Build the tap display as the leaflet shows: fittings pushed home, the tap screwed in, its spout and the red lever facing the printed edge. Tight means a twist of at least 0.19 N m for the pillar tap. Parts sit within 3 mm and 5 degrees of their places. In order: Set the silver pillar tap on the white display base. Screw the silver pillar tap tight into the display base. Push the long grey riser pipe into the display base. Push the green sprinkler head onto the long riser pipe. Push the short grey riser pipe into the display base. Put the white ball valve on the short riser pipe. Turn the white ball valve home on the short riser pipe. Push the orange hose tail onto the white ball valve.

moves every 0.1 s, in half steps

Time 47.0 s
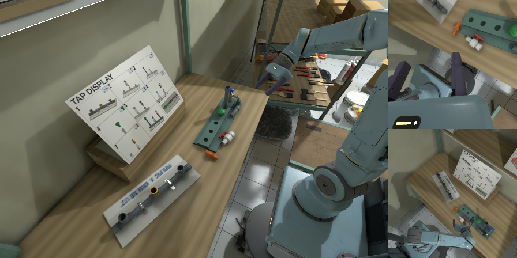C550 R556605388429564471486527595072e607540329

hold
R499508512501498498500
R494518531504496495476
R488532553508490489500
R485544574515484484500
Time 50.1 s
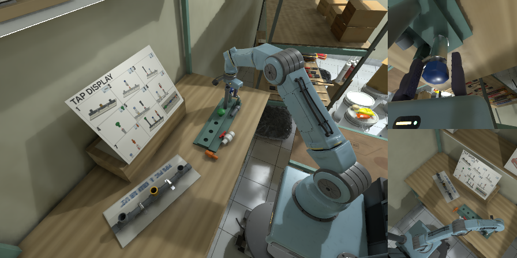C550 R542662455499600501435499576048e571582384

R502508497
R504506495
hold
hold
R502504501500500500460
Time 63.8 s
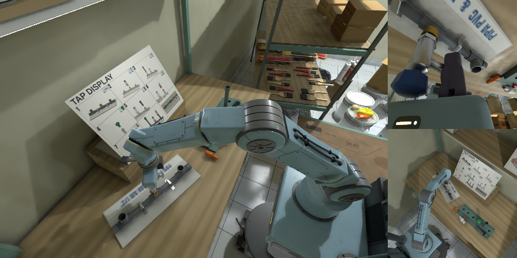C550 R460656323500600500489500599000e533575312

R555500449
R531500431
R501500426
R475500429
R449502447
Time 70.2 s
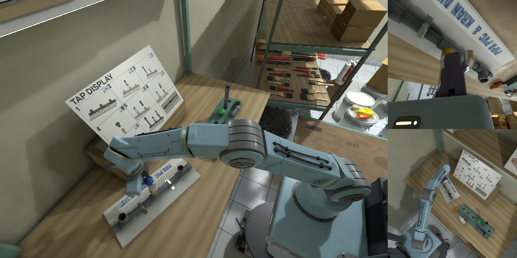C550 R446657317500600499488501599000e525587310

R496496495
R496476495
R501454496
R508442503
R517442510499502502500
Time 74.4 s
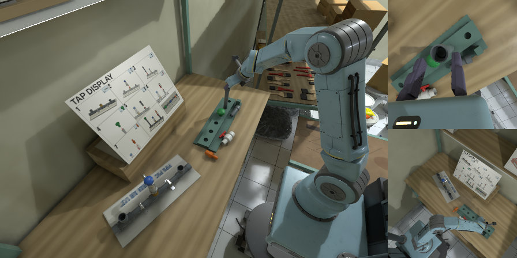C550 R542639439468584544580499560043e581552352

R488530513
R488528513
R493520510
R494512505
R493506500
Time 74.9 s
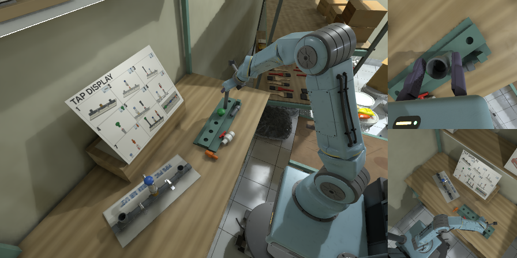C550 R540645442468584544580499559043e578555356

R494504498
R497500498
hold
hold
R500500500500500500460
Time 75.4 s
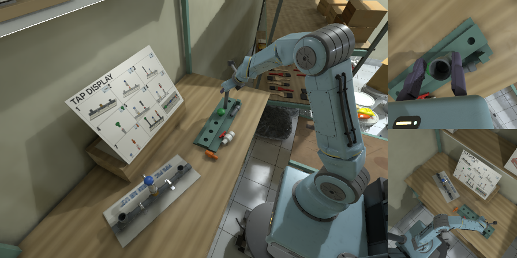C550 R539646442468584544580499560043e577556356

R500500500500500500460
R500500500500500500460
R500500500500500500467
hold
hold
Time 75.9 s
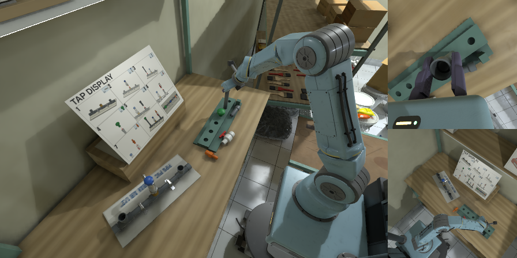C550 R539646442468584544580500560028e577556356

hold
R500496500
R500490500
R500480500
R500470500
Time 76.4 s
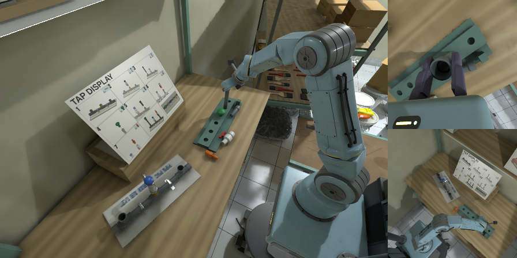C550 R539644441468584544580500560028e577555355

R500462500
R500460500
R500466500
R500472500
R500482500
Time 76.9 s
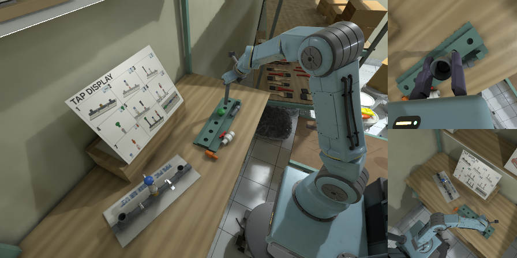C550 R539635441468584544580500560028e577553351

hold
hold
hold
hold
R498488496
R493476490500498500500
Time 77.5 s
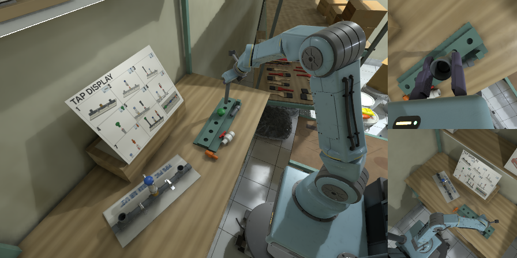C550 R539633441468584544580500560028e577552350

R482470471500494500500
R469472452500490500500
R454474431500482500500
R445476414498476499500
R437478403498470499500
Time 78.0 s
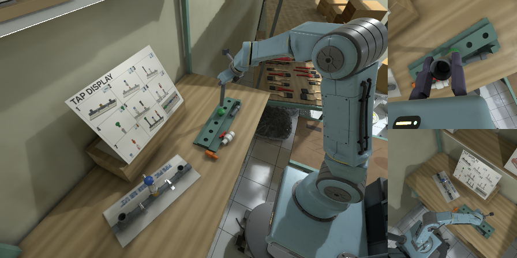C550 R529625426462584539572499570028e580547339

R434484398500466500500
R435490397500462500500e524484471
R435492397500460500500
R434494394499458502500
R433496393497458500500
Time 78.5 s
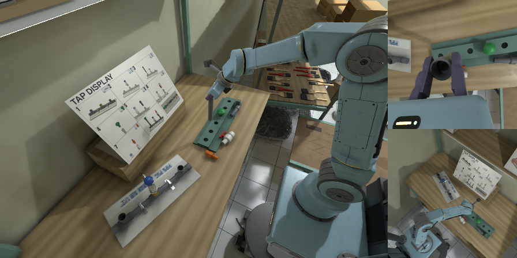C550 R513622400452584526546499589028e585543330

R436496395500458500500
R436496395500458500500
R434498394500458500500
R436500395500460500500
R436502395500462500500
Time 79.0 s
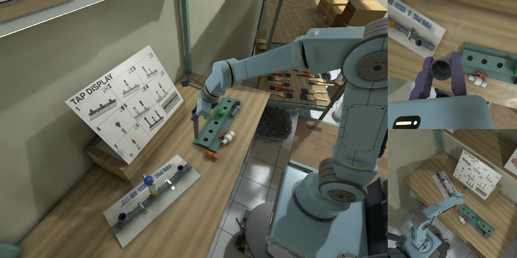C550 R495621371446584505507499600028e582543326

R439504395497466500500
R443506403499472502500
R449510412500476500500
R460518430500482500500
R471524451500488500500
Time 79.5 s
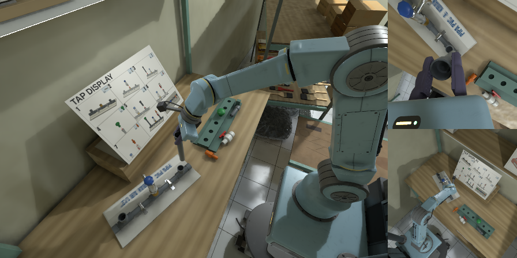C550 R479624343447584489478499598028e575546323

R487530478
R496532492
R500522500
hold
hold
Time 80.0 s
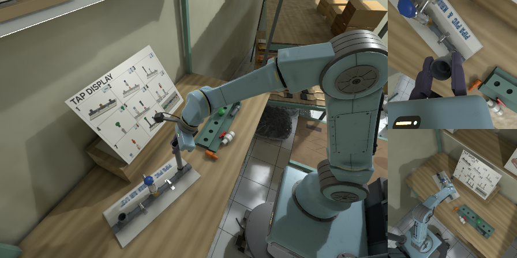C550 R477630340447584488476499597028e571547324

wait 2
R500502500
R501506498
R501510498499498502500
R502510501
R500510500500500500500
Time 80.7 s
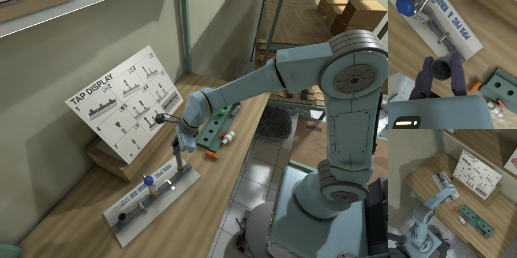C550 R477632340447584487475499597028e571547325

R498510499
R500510500
R500510500
R501512498
R500512500
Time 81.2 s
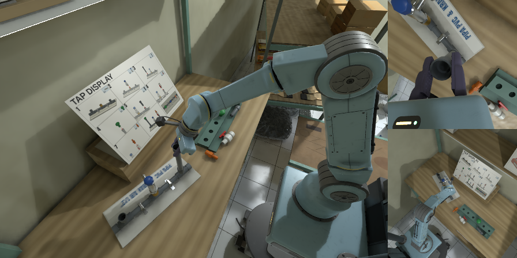C550 R477635340447584487476499597028e570548325

R500510500
R500510500
R500510500
R500510500
R500512500
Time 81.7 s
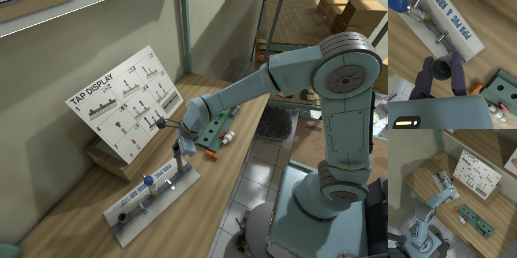C550 R477637340447584487476499597028e569549326

R500516500
R498520499
R500500500500500500500
R500500500
hold
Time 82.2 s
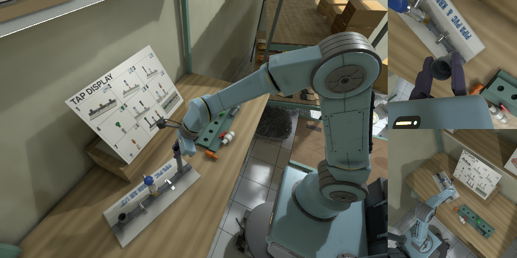C550 R477637340446583487476499597028e569549327

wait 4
R500498500
R500496500
R500494500
hold
hold
R500496500500500500515
R502498501
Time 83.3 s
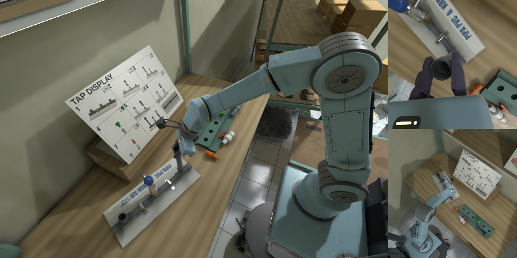C550 R477637340446583487476499597031e569549326

R500502503
R501500508
R510484510
R524468511
R536466519500502500500
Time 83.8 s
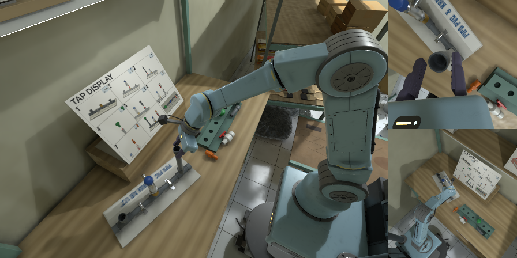C550 R479633342446583487475499597043e572547326

R543476537500504500515
R552494564501506498500
R561510583500508500500
R565520596500510500500
R568524603500510500500
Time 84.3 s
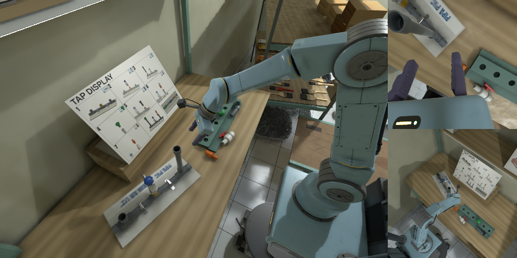C550 R494632360446584491482499598058e581545330

R566528602498512499500
R563532602498514499500
R565532603501514498500
R567532605501514498500
R567532605500514500500
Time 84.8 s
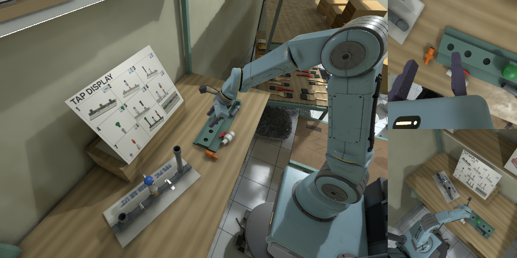C550 R512641389446584497494499600058e583547342

R565534603500514500500
R565536603500514500500e509524564
R563536602500512500500e513528567
R561536598500510500500e511532566
R556538589501508498500e508534563
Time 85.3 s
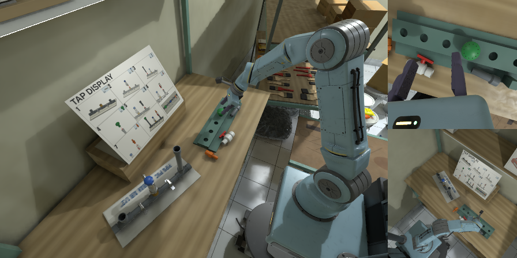C550 R530650417446584503506500600058e585554360

R541540573501506498500
R523540552500506500500
R505538526
R494534511
R493522502
